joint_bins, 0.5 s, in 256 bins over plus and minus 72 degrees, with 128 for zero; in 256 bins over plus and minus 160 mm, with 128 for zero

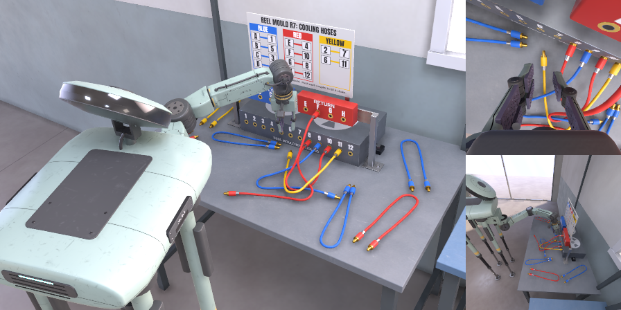R joints -21 105 82 79 -92 -95 -63, 817 -195 160, 20 2 -98, 7 -100 0, 30. Torso joints 615. Base. Camera -675 -620 1210, 73 32 -60, 32 -94 -11

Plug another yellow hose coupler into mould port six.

126 119 137 136 136 138 120 63 127 128 128 128
